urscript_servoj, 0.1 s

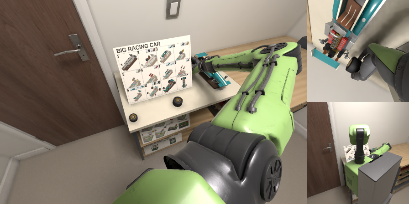R joints -41 98 73 3 -72, 510 -690 72, 96 -29 -1, -1 -1 -100, 30, tips 16 16 125, 16 77 125, 6 45 63, -10 43 55. Torso joints 582. Base. Head -38 52. Camera 109 -47 530, 48 -38 -79, -61 -79 0
servoj([-0.7117, 1.7019, 1.2736, 0.0504, -1.2650])
rq_move(174)
set_thumb([0.016, 0.016, 0.125])
set_index([0.016, 0.077, 0.125])
set_middle([0.006, 0.045, 0.063])
set_ring([-0.010, 0.043, 0.055])
set_torso([0.582])
set_base([0.000, 0.000, 0.0000])
set_head([-0.6619, 0.9086])

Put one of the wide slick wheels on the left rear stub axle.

servoj([-0.7030, 1.7046, 1.2669, 0.0584, -1.2651])
rq_move(214)
set_thumb([0.020, 0.059, 0.110])
set_index([0.021, 0.033, 0.108])
set_torso([0.562])
set_base([0.000, 0.000, -0.0006])
